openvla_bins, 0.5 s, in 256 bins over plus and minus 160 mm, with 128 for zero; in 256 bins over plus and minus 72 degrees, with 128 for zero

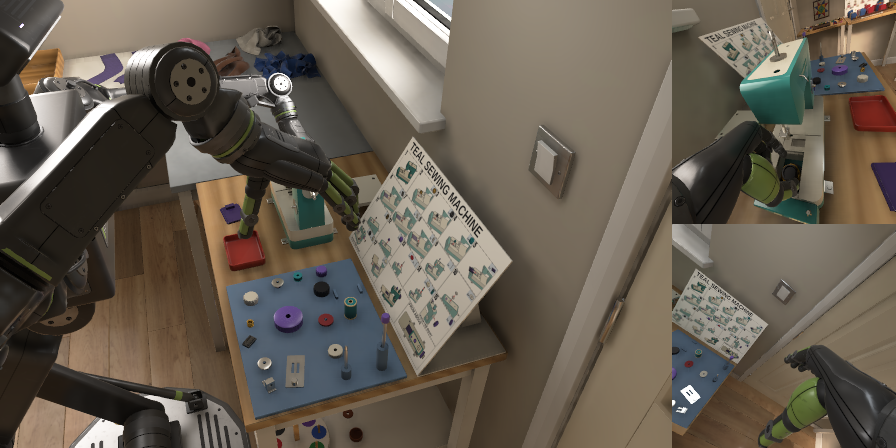R -47 -5 659, 1 77 64, 96 -20 22, 96, tips 15 -12 123, 21 106 124, 4 106 125, -13 107 122, -28 104 102. L -119 -134 1484, -18 90 39, -76 -38 53, 21, tips 16 -21 124, 15 -70 125, 7 -45 63, -10 -43 56, -22 -42 50. Base. Camera 930, -1 -77 -64

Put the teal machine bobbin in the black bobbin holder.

128 128 128 128 128 128 255 128 128 128 128 128 128 128 128 128 128 128 128 128 128 128 127 126 127 128 128 128 52 128 127 128 128 127 128 128 128 135 128 130 134 128 129 134 128 128 128
